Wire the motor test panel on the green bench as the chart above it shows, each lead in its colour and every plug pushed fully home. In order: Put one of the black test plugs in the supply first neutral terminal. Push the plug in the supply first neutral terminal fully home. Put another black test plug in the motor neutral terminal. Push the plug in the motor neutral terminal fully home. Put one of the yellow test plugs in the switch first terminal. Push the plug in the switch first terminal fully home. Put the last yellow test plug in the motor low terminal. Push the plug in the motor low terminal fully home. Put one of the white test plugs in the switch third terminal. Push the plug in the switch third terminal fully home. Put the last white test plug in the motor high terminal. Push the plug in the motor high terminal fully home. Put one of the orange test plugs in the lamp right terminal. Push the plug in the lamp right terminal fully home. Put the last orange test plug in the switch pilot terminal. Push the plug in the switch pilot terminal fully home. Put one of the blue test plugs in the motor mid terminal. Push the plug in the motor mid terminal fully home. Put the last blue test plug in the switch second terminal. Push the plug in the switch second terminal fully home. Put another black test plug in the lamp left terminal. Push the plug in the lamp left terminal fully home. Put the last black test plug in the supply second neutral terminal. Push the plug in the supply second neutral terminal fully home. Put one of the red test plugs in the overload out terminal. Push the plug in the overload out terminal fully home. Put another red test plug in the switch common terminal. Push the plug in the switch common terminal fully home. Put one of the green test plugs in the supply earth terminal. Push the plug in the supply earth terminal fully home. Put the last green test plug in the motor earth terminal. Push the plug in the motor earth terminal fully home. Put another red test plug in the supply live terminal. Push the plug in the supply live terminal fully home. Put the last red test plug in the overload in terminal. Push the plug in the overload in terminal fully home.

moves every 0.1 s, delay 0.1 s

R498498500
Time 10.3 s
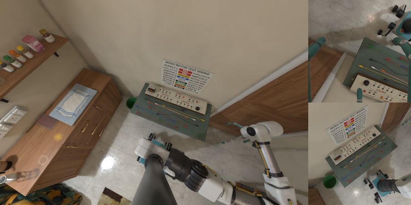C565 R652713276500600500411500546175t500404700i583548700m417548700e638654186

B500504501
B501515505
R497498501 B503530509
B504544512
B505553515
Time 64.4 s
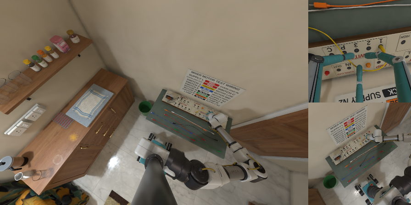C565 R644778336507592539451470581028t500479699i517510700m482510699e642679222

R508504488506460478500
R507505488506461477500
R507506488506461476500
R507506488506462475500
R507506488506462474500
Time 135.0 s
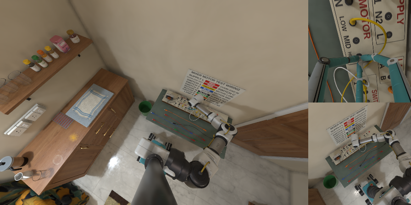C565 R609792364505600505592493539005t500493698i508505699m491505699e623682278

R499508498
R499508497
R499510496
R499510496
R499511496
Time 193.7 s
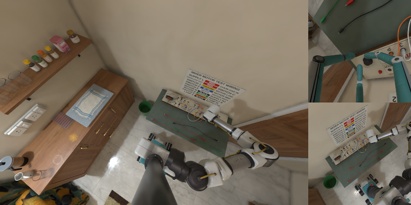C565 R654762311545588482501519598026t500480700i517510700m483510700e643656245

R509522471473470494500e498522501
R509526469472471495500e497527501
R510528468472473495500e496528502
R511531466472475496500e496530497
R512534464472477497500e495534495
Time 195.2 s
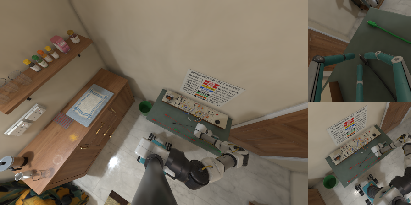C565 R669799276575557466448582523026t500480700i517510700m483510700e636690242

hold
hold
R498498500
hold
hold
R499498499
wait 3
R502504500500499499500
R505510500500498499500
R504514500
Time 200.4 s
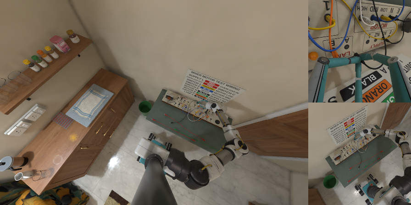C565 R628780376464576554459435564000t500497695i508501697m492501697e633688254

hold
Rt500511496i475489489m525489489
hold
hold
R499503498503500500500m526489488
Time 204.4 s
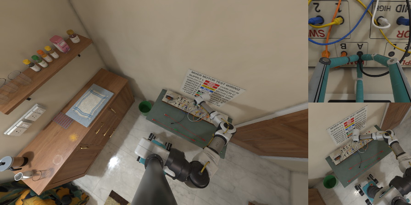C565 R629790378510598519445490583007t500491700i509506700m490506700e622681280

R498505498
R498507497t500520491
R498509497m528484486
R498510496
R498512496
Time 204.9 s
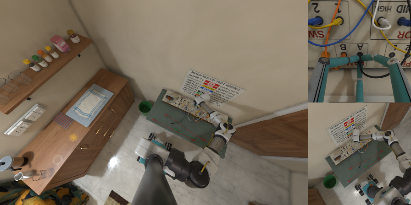C565 R629791378510598519445489583005t500493698i507505699m491505699e622682280

R498513496
R498514496
R498513497
Rt500518493i475482487m529484485
Rt500519492i474483487m528483486
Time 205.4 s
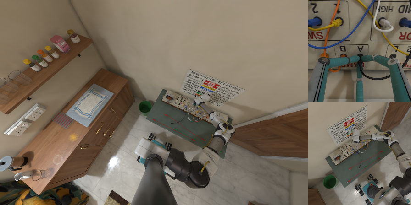C565 R630793378510598520445489583005t500494698i507506698m491506700e622683281

hold
hold
R498505498t500510497i487491495m515491494
R499500499t500500501i500499500m501500500
R499499500t500499500i501500500m499500500
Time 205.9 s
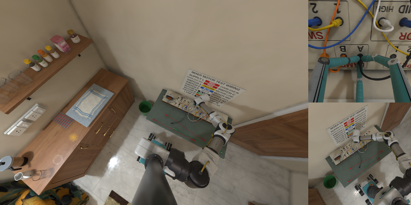C565 R630793378510598520445489583005t500494697i506507698m490506700e622683281

R498498499t500498500i501500500m499500500
R497490498t500498500i501500500m499500500
R495479496t500497500i502501500m498501500
R488466491t500492500i507503500m495503499e515480489
R480459484500502501500t500492501i507502500m495503499e520474483
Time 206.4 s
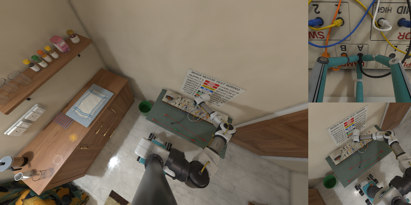C565 R628790377510598519445490583012t500490698i509508699m487507700e622682278

R468460475499508505500t500494501m497502499
R459467468498515511500t500497501
R455477464496522517500
R456486464494527520500
R459494468492531522500
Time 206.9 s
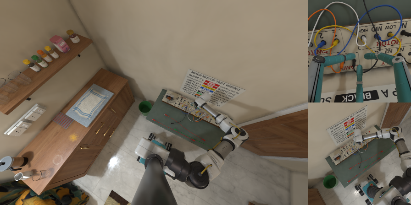C565 R615775366502599517460486591025t500482699i516510699m483510699e631673269

R463498471490533523500t500499500e506506486
R467501474487534523500e504506488
R469503475485534523500e503507490
R471505477483534523500
R472506478481534522500
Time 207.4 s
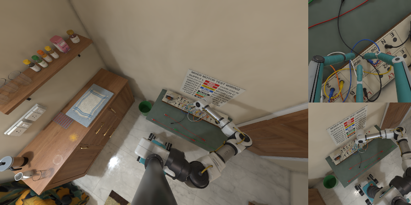C565 R597775353474596507513496599026t500481699i516510699m483510699e634675262

R472507479479533521500
R472509478476532520500
R472511477475531519500
R470512477473530519500e495516499
R468515475472527518500
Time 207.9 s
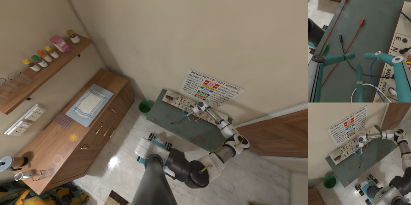C565 R583778342446584498555537575026t500481699i516510699m483510699e634681259

R466518474472525517500
R464524472472522514500
R464528472474519513500
R468532475478515510500
R474534480483511508500
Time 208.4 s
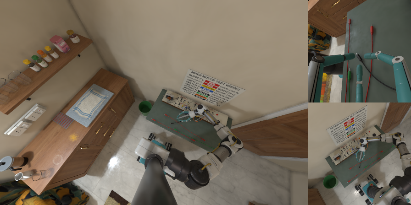C565 R566786330425565490561575527026t500481699i516510699m483510699e630691259

R482532486490506504500e486522506
R488528492495503502500e487517506
R494518496e492510505
hold
hold
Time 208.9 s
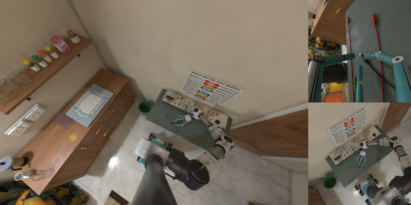C565 R559799324419557488557582508026t500481699i516510699m483510699e625700261

hold
hold
R495504498500501500500
R492509497
R492512497500501500500
R495511499t500502500i499499500m502499500
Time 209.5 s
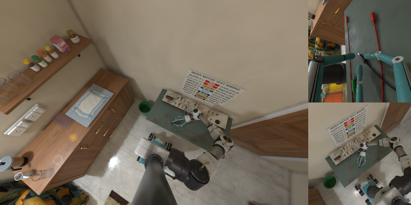C565 R558801324419557489557582507026t500481699i516510699m483510699e624701261

R498510500t500503499i497497499m504498499
R498508500t500509497i489493496m511494496
R498505499t500503501i498498501m502499501
R499502499i499500502m501499502
Rt500500502i504504502m496504502
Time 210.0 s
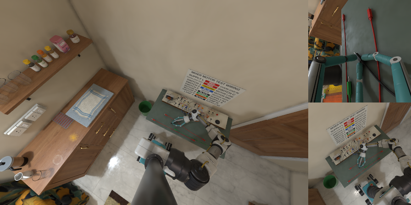C565 R557805324419557489557582507012t500487697i511505697m489505697e622704261

Rt500504498i494498498m506499498
Rt500512494i484493493m516493493
Rt500512495i483492493m517492493
Rt500507497i487494495m513494495
Rt500506499
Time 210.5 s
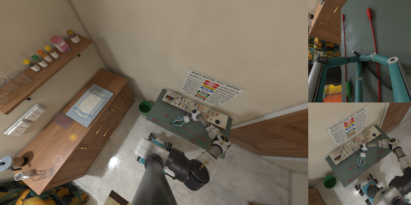C565 R557806324419557489557582507000t500494696i506501696m494502696e622704261

Rt500507498i487495495m512495495
R499498499t500508498i485494495m514494495
R498495499t500510497i484493494m516493494
R499490500t500511496i482492493m517492493
R500482503t500512495i480490491m519491491
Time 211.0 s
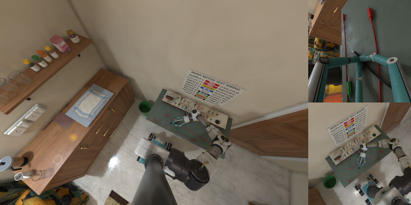C565 R557805323419557489557582507000t500495696i506502697m494502697e622704261

R503476506501500499500t500513495i479489490m521490491
R507468512505499498500t500497503i504504502m496504502
R512463518510497497500m496504503e515476497
R516459525517494494500t500498503
R519458530523491492500t500502501
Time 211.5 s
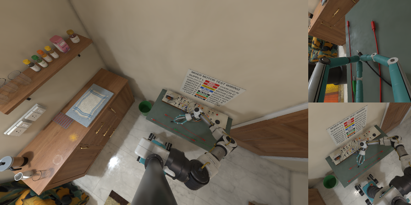C565 R560793329421560492559579515005t500493699i508505699m491505699e627698259

R519461531527489490500t500504500m499501500
R513473521520491492500t500505500
Rt500506497i491495497m511494496
R500496503t500500501i500500501m501500500
R499499501501500500500t500499501i497498501m503498501
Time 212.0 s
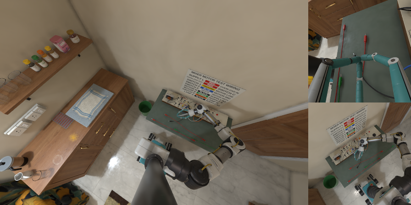C565 R567782339428570501563564543000t500498699i507504699m493504699e632688257

Rt500500501i497498501m503498501
Ri495497500
Ri494497499m506497499
R496495497499501500500t500499499i497499499m503498499
R492491494497504501500t500492499i504502499m497502499
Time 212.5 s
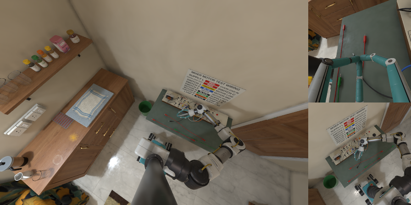C565 R567782339428569502563564543000t500496700i506503701m494504701e632688257

R487496489493508503500t500487499i509506499m491505499
R482508485489511506500t500487500i510506499m490506499
R480521483485515508500
R480528484482518509500
R483532485482517509500
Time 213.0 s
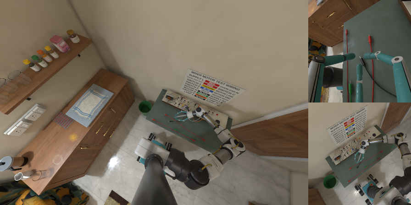C565 R560784334424564503563574523025t500481700i516509699m484509699e633690254

R486533487485515508500
R490531491489510505500
R493526495493506503500e490515504
R496517498
R498509499499502500500
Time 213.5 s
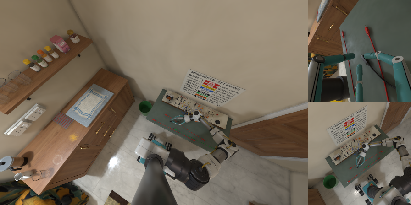C565 R555798330418558506557582497025t500481700i517510699m484509699e628699254

hold
hold
hold
R495504497500502500500
R492509496500504500500
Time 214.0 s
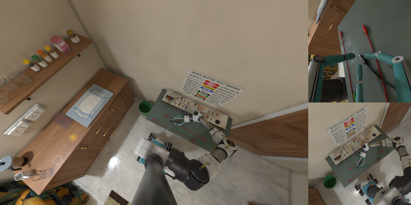C565 R555799330419558507557582496025t500481700i517510699m484509699e628700254

R492513495
R496513497500502500500t500502500i499499500m501499500
R498511500t500505498i494497498m506497498
R499508500t500502500i499499500m501499500
R499504500t500504501i497498501m503498501
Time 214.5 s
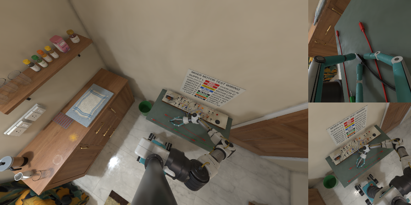C565 R553805329419557509557582494018t500484698i513508698m487508698e626703253

Rt500502501m502500501
Rt500501500i501502501m499503501
Rt500508497i491497497m510497497
Rt500515495i482492493m518492493
Rt500521492i474487489m527487489
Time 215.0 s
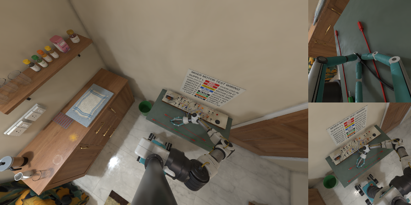C565 R554805329419557509557582493009t500490698i511504698m489504698e626704253

Rt500514494m524489489
R499500499t500496502i498503501m502503501
Rt500503499i488497496m512497496
Rt500512496i479492491m521492491
Rt500517493i475490488m525489488
R498499500t500515494
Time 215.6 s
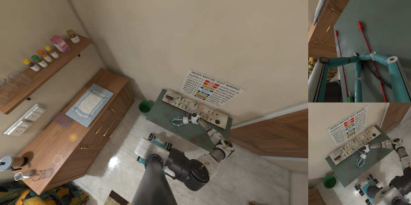C565 R554805329419557509557582493002t500495697i509500698m492501698e626704253

R498495499i475490488
R498491499m525490488
R499487500m525489488
R499484500
R499483500
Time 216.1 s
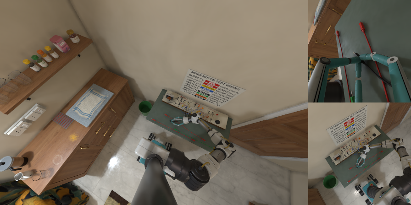C565 R554803329419557509557582493000t500497696i508501698m492501698e627703252

R499483499
R499488499
hold
hold
hold
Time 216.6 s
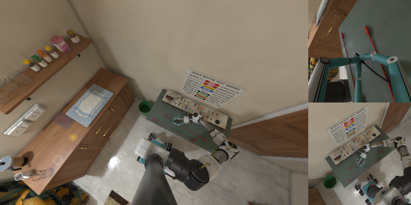C565 R554798329419557510557582494000t500497696i508501698m492501698e629700251

Rt500514494i473488487m526488487
R499497500t500515493i472488486m528488486
R501490502e503493502
R504481506501500499500m528487486
R509473512505498497500i472487486
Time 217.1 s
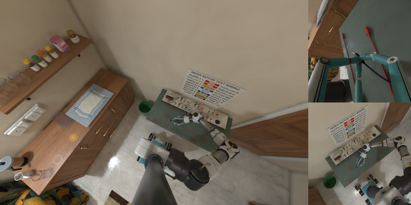C565 R554796329419557509557582493000t500498695i508501698m492501698e629699251

R514468517511495494500
R520466524518492491500
R522467528524489488500
R523470530528486485500
R522474529530484482500e508481498
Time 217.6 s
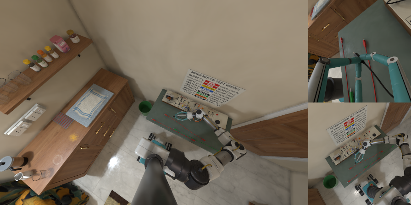C565 R562783339425564516566573519000t500498695i508501698m492501698e634691250

R520477528531483480500e508481498
R519480526531482478500
R517484524530481477500
R515485524529480476500
R515487524528480475500
